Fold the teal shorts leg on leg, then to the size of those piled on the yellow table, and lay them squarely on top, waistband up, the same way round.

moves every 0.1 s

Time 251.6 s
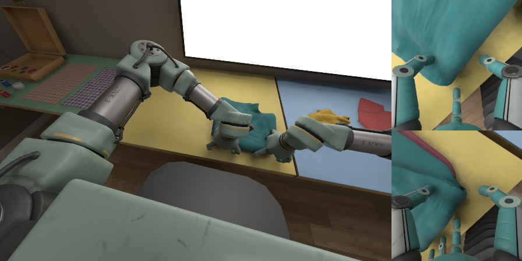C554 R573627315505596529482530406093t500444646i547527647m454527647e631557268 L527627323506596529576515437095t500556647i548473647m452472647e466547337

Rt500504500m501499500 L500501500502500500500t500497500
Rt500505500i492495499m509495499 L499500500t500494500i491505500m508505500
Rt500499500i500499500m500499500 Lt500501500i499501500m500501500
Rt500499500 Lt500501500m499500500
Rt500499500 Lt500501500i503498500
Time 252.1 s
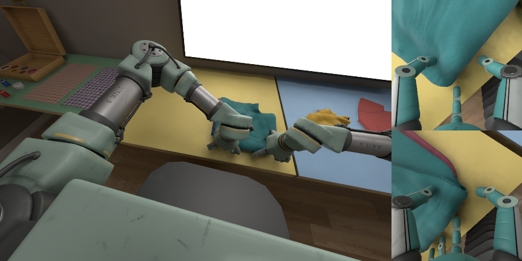C554 R573627316506595530482531407086t500447646i543525647m457525646e631557268 L527627324505595531576516437089t500554647i545474647m455475647e466547337

Rm498501500 Li502499500
Li502499500
R499498499 L499498499499500500500
R499497499499500500500 L499497499
R500495499497500500500i501501500m499501500 L499495500497500500500m499499500
R500492500495500501500 L499492501495500501500
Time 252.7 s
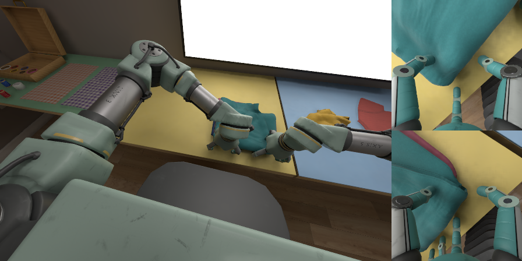C554 R573627316506595530482530406088t500448646i545526647m455526646e631557268 L527627324505595530576515437091t500553647i547473647m454474647e466547337

R501489501493500501500t500499500 L499489503492500501500t500501500
R501486502490500502500i501501500 L498486504490500502500
R503484504487500503500t500498500i502501500m499501500 L498484506487500502500t500502500m499499500
R504484505485500503500 L497485508485500503500
R505485506483500504500t500498500i502501500m498502500 L497485511483500503500t500502500i501499500m498499500
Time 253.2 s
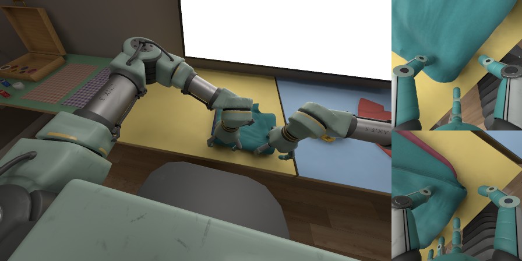C554 R574623316503599517481517403092t500446646i547527647m454527647e630553270 L527623325503599517576509435093t500555647i547473647m453473647e462545338

R507485508482500504500m498501500 L496486515481500504500
R508486510480500504500t500498500i502501500m498501500 L495487519480500504500i502499500m498499500
R510487512480500504500m498501500 L494488521480500504500t500501500
R510489513480500504500t500498500i502501500m498501500 L494489522480500503500t500502500i502499500
R509490513480500504500t500498500m498501500 L494491522480500503500m499499500
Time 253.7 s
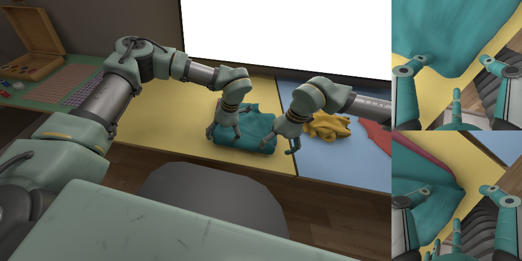C554 R577618320499600491481491402097t500444647i549528647m451528647e627549275 L525618331498600491576496435097t500557647i549472647m451472647e458545338

R507492512481500504500t500498500i502501500m498501500 L495492519481500503500i502499500m499499500
R505495510483500503500 L497495515483500503500m499499500
R503499508488500503500 L498499510487500502500
R502504505 L499505506
R501509503497500501500 L498509504
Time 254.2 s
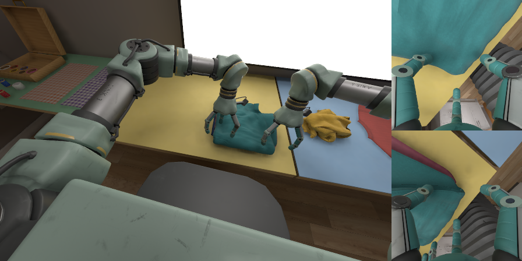C554 R579617323494595471482470406100t500442647i550529647m450529647e621547282 L524617337494595470576485437100t500558647i550471647m450471647e460546337

R500512501 L498511502
R499511501 L499511501
R499508501 L499509500
R499505500 L499506499
R499503499
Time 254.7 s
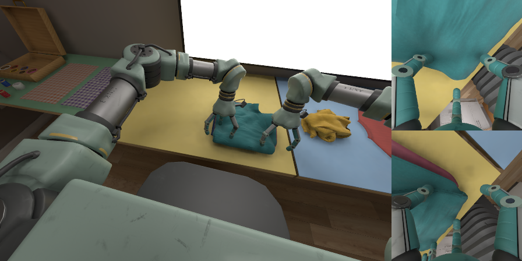C554 R580621324494595470482469407100t500442646i550529647m450529647e620549283 L524621338494595470576485437099t500558647i550472647m450471647e461549338

R498501497 L498502497
R498500496 L498501496
R498500494t500499500 L497501494
R497500492 L497500491
R497500491 L496500489i501498500
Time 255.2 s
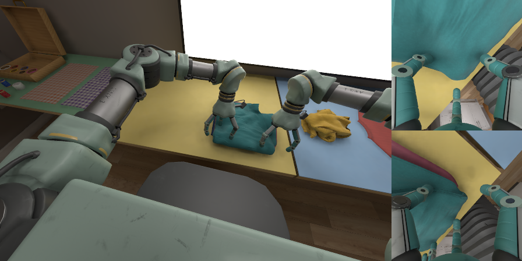C554 R580622323494595470482470406101t500441646i550529647m450529647e621550282 L524621337495595470576485437100t500558647i551471646m450471647e460549338

R497499490 L496500488
R497499490 L496500488
R497499489 L496500487
R497500490t500502501 L496500489i498501501
Li497502501
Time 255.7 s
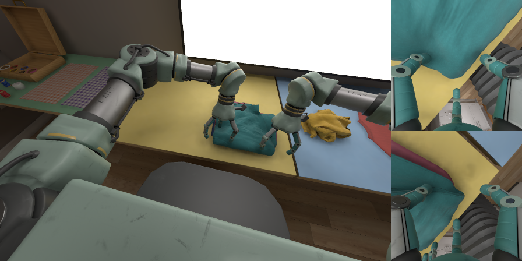C554 R579622319494595471482470406102t500440646i550529647m450529647e622550280 L523621333495595471576485437103t500558647i554468646m450471647e459549338

Li495503502
Rt500502500 Li494503501
Rt500503500 Li494504501
Li494504501
Li494504501
hold
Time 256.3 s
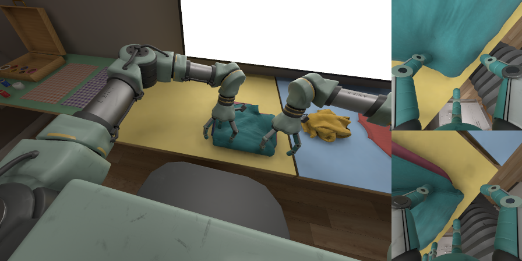C554 R579622319494595470482470406101t500441647i550529647m450529647e623550280 L523621332495595471576485437101t500558647i552470647m450471647e458549338

hold
L498500497
hold
Rt500503500 Li496502500
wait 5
Li498501500
Rt500501500
hold
hold
R499499498 L499500497
R499499496 L498500496i498501500
R498499494501500499500 L498501494501500500500
R497500492 L497501493
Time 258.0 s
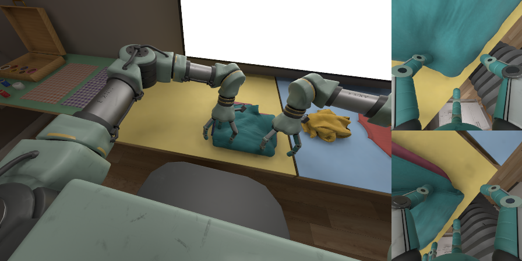C554 R579622318494596471482470406101t500442646i550529647m450529647e623550280 L523622331495596471576485437100t500558647i551471646m450471647e458549338

R497500490502500499500 L497501491502500500500
R497500489502500500500 L497501491502500500500
R497500489502500500500 L497501491502500500500
R497500489502500500500 L497501491502500500500i497502501
R497500490502500499500 L497501491502500500500
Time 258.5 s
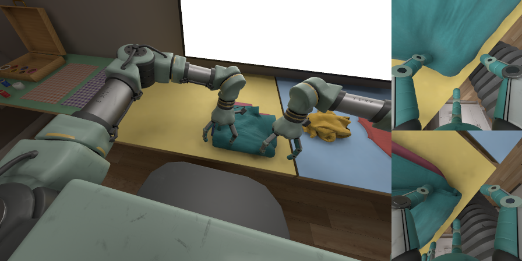C554 R578622315495596474482473405101t500442646i550529647m450529647e625550277 L522622329495596474576487436100t500558647i551471646m450471647e457549338

R497500490503500499500 L497501491502500499500
R497500491 L497501492
L497500493501500500500
R498499495501500500500 Li496503501
R498498497502500500500 L499498496501500500500
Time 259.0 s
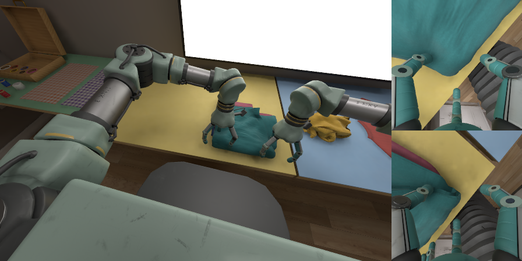C554 R577622312495597476482476405101t500442646i550529647m450529647e627551275 L522622327495597477576488436101t500558647i551470647m450471647e456549338

R498496497503500499500 L500497495502500500500i495503501e501502500
R497494498505500499500 L501495494504500499500
R495493498506500498500 L502495492506500499500i496502500
R494493498508500498500t500502500i499500500m501499500 L502494491508500498500i498501500
R494495498511500498500t500499500 L503496491510500498500i499500500
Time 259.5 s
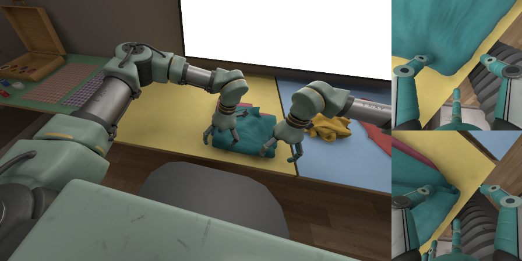C554 R576621312497599484481483403099t500443647i550529647m450529647e628550273 L523621325496599484576492435098t500558647i548472647m450471647e456548338

R494497498513500498500t500499500 L503497491512500497500i499501500
R494499497515500497500t500504500i495497500m506497500e505499491 L504500492514500497500t500499500i501500500m501501500
R493501497515500497500t500499500i500499500m501500500 L504502492516500496500m499500500
R493503497516500496500t500504500i496497500m505497500 L504504492516500496500t500496500i496502500m505503500
R493506498516500497500t500498500i500500499m501500500 L503506491517500496500t500498500i500500499m502501500
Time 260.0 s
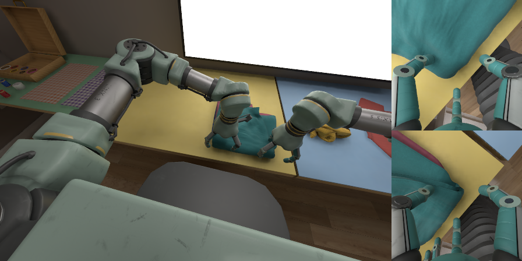C554 R574621312501600503481503402093t500445647i547527647m454527647e630550270 L525622323500600503576502435094t500556647i547473647m452472647e458546338

R493508498516500497500t500501500i500501500m499501500 L503508491516500497500t500496500i495503500m505503500
R493510498516500497500t500499500i499500500m501500500 L503509492516500497500t500499500i501499500m500500499
R493510499515500497500t500501500i501500500m498501500 L503510493515500497500
R494510499513500497500 L502510494513500497500t500501500m499499500
R495508499510500498500 L501508495510500498500
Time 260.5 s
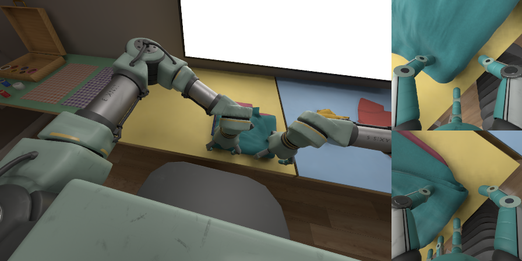C554 R572626312505597523482523404094t500445647i548527646m453527647e631554268 L526626321504597523576512436093t500554647i547473647m453473646e464546337

R496506499507500499500 L500506496507500498500
R497503499
hold
L499500499
hold
hold
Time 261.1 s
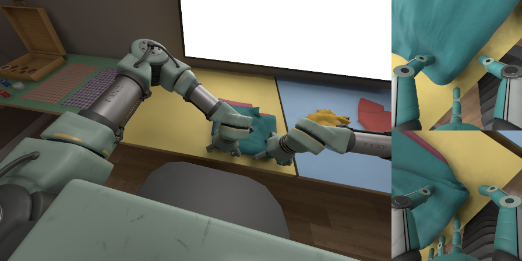C554 R572627312505596527482527406094t500445647i548527646m453528647e631556268 L527627321505596527576514437093t500555647i547472647m453472647e466546337

R498499499501500499500t500501500i499500500m501499500 L499500499t500499500i500501500
R497500499502500499500t500503500i497499500m502499500 L500500499501500500500t500498500i498501500m502501500
R496502498503500499500t500505500i493497500m506496500 L500502498503500500500t500495500i494504500m506504500
R495503497504500499500t500502500i497498500m503498500 L500503498505500499500t500498500i498501500m503502500
R495503497506500499500t500505500i493496500m507496500 L501503498506500499500t500495500i493504500m507504500
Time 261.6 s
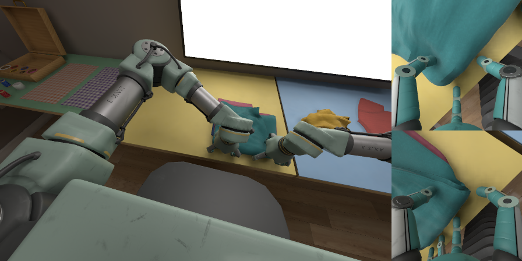C554 R571628312506595529482530406085t500449647i543525646m456525647e631557268 L527628321505595529576515437086t500551647i544474647m456475647e468546336

R495503498506500499500t500512499i486492498m514492498 L501503499506500498500t500487499i485509498m515509498
R495503499506500499500t500502500i497498500m503498500 L501502499506500499500t500498500i498502500m502501500
R495502500505500499500t500506499i493496499m507496499 L501502500505500499500t500492499i491505499m509505499
R496501502t500497500i506503501m495503501 L502501502t500504500i505497500m494497501
R497500504502500499500t500501500i503502500m497502500 L502501504t500501500i503499500m497498500
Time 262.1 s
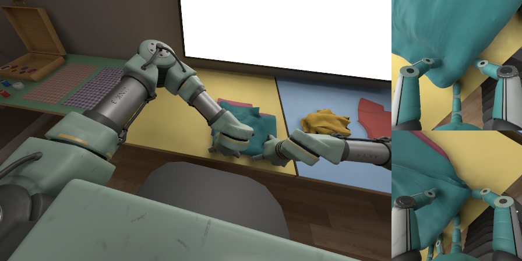C554 R570629312507593536482537409070t500455646i537521646m463521646e630559269 L528629321506593536577519439070t500544646i537478646m464479646e471546336

R498499506t500499501i504502501 L503500505t500502500i505498500
R499499506t500502500i499500500m501500500 L502499504i500501500m501501500
R499497505t500505499i492496499m508495499 L501498503t500494499i493504499m508505499
R499495503t500512498i484491497m517490497 L501496502t500487498i483510497m517510496
R499493501t500521495i473484491m527484491 L500493502t500478494i473516491m527516490
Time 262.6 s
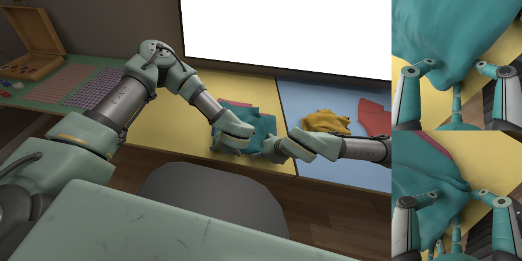C554 R570629314507593537483537409052t500463645i529517645m472516645e630559270 L529629323507593537577519438053t500536645i530483645m472484644e471546336

R499491500t500523493i472484488m527484488 L500491501t500475492i470518487m530517487
R499490500t500516496i483490494m516490494 L499490500t500483495i481511492m518510493
R500489500t500506500i496497500m504497500 L499489500t500494500i493504499m505503500
R500490500t500497503i506503505m494503505 L499490500t500504504i503498504m495496505
R500492500t500491504i513508507m487508507 L499492500t500510505i511493506m487492507
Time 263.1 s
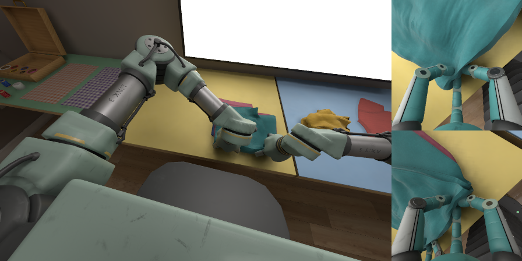C554 R570625315507593537483537409016t500479643i512507640m488507640e630557270 L529626323507593537577519438015t500520643i513493640m489494640e470544336

R499494501t500487504i518510507m483510507 L499494501t500513505i516490507m482489508
R499496501t500496502i511506505m489506505 Lt500504502i510494505m489493505
R500497502t500498501i507503503m494503503 L499497502t500534503i493504498m507504498
R500497502t500478502i499499501m501499501 L499498502t500520502i476514488m525514488
R501498502t500473501 L499498502t500492496i459524478m542524478
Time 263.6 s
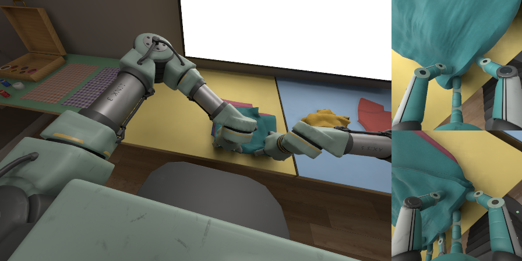C554 R570624315507593537483537409048t500460648i524514647m476514647e630556270 L529625324507593537577519438031t500549648i510495640m491495640e470543336

R501498502t500486500i496498500m504498500 L499498502t500468489i461523477m540523476
R501498502t500507499 L499498502i467516481m533516480
R501498502t500511499 L499499502t500488495i466510480m534510479
R500498502t500512500 Lt500497500i469506484m530506484
Rt500512500 Lt500502501i475503489m524502489
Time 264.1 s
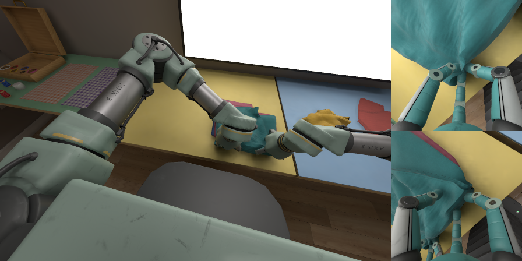C554 R571624316507593537482537409042t500463647i521513647m479513647e630556269 L529624325507593537577519439016t500527643i508507646m492508646e469543336

Rt500512500 Lt500504502i479500492m521500492
Rt500512500i499499500m501499500 Li482499492m518500492
Rt500505498i490494496m510493496 Lt500501502i489495495m512496495
Rt500503500i499499500m501499500 L499499500t500496502i502488498m499488498
R499499500t500506498i494496497m506496497 Lt500494502i511484499m489483499
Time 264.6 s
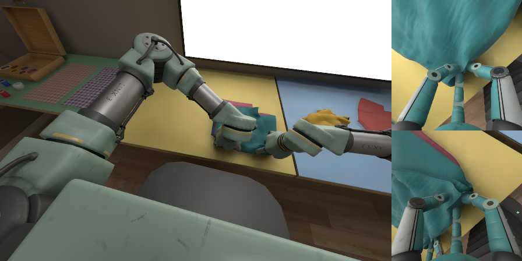C554 R571624317507593537483537409027t500475646i517510645m483510645e630556269 L529625325507593537577519438014t500528646i509499647m491499647e469543336

Rt500513496i489493494m512493494 Lt500494501i513486499m487485499
Rt500501500i500500501m500500501 Li512490500m487488499
Rt500496502i507504503m493504503 Li506496500m494495500
Ri511506505 Li502499500m498499500
Ri506503502 Lt500499500i500501500
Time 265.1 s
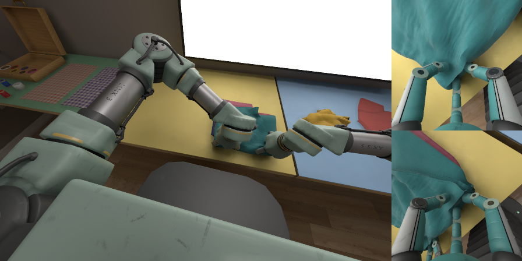C554 R571624317507593537483537409028t500477646i519511646m482511646e630556269 L529625325507593537577519438032t500524647i521488646m479487646e469543336

Lt500496498i495503498m504503498
Lt500492497i491506496m508505496
Li492505497m508505497
Lt500496499m504503499
Li499500500
Lt500501501i502499501m498499501
